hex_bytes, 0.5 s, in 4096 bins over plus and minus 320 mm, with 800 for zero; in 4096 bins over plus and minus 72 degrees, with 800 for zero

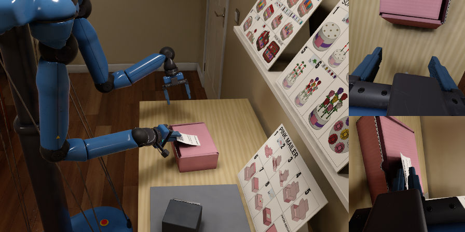R 21 921 1283, 67 41 62, 46 -88 8, 10. L 34 879 1534, 27 92 -30, -96 23 -16, 94. Base. Camera 1049, 1 54 84, 100 -1 0

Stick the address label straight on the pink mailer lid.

80280C804800800800FF89417518CD74178D7B2CA5800800800
